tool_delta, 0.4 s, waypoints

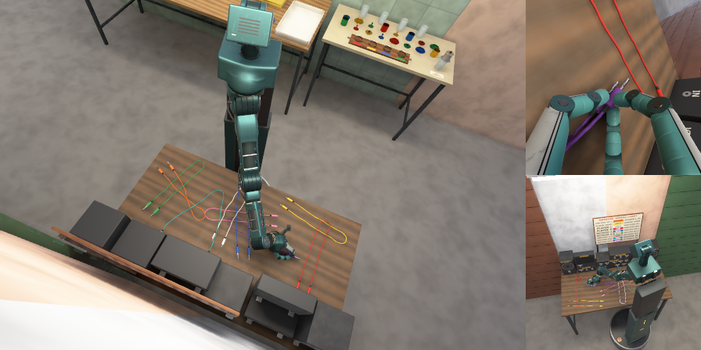R 282 1344 286, 70 63 -33, -8 -39 -92, 11, tips 0 -15 152, 8 5 150, -15 8 153. Base. Camera 1374, 10 88 47, 99 -11 0

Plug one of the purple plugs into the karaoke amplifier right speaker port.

R498498505500501500499t500500500i499500500m500500500 B500500500
